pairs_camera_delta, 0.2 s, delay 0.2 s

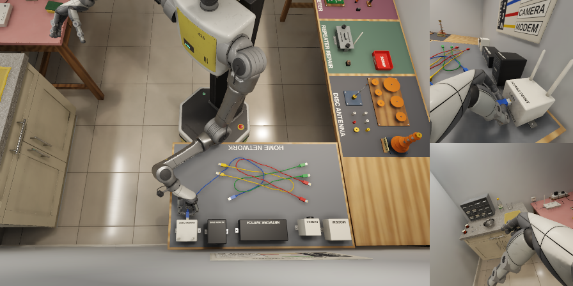R -571 -412 1024, -17 92 34, -96 -24 15, 104, tips 9 -10 133, 25 112 135, 7 113 135, -11 113 131. L -124 326 1199, -6 89 45, -100 -8 2, 1, tips 18 -39 122, 19 -64 124, 7 -49 67, -11 -47 60. Base. Camera 1277, 2 -33 -94

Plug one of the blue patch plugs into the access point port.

R: position x=+0 y=+0 z=+0 rotation rx=+0.0 ry=-0.1 rz=+0.0 | L: position x=-1 y=+3 z=-1 grip=-1 thumb thumb_x=+1 thumb_y=-13 thumb_z=-4 index index_x=+2 index_y=+12 index_z=-6 middle middle_x=+0 middle_y=+1 middle_z=+1 ring ring_x=+0 ring_y=+0 ring_z=+0 | base forward=+0 left=+0 turn_left=+0.0
